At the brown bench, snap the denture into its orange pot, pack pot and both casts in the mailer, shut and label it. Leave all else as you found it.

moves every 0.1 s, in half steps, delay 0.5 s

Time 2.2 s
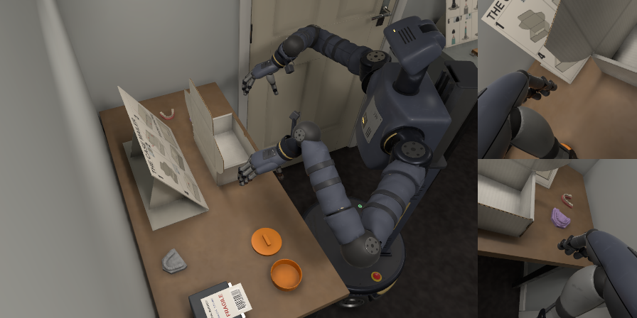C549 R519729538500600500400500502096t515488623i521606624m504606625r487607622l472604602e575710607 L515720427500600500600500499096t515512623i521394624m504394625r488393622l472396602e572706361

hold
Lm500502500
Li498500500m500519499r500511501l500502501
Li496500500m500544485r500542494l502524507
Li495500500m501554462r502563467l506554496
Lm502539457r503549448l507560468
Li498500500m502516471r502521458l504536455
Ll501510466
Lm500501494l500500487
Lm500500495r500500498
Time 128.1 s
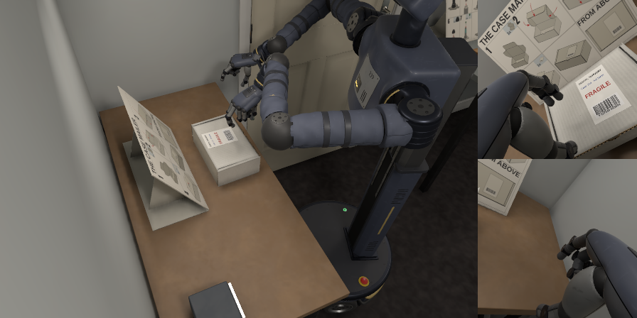C549 R493731557466594498406466496047t515504624i515589625m506543574r490540566l478539560e589673612 L502714484498600493590505542060t515491624i524416626m506416625r490460566l479460559e523664418

hold
hold
hold
hold
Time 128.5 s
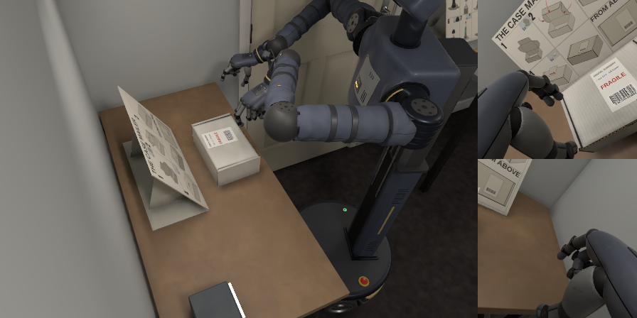C549 R493731557466594498406466496047t515504624i515589625m506543574r490540566l478539560e589673612 L508708478498600493590505543060t515491624i524416626m506416625r490460566l479460559e523651413

hold
hold
hold
hold
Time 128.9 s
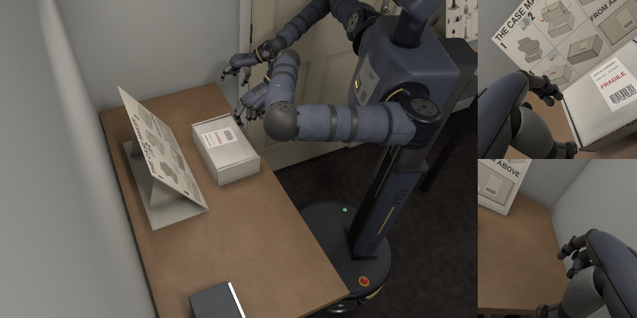C549 R493731557466594498406466496047t515504624i515589625m506543574r490540566l478539560e589673612 L508708478499600493590504543060t515491624i524416626m506416625r490460566l479460559e523651413

hold
hold
hold
hold
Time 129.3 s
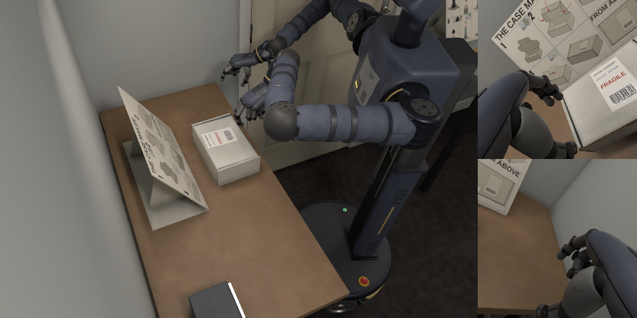C549 R493731557466594498406466496047t515504624i515589625m506543574r490540566l478539560e589673612 L508709478499600493590504543060t515491624i524416626m506416625r490460566l479460559e523651413

done
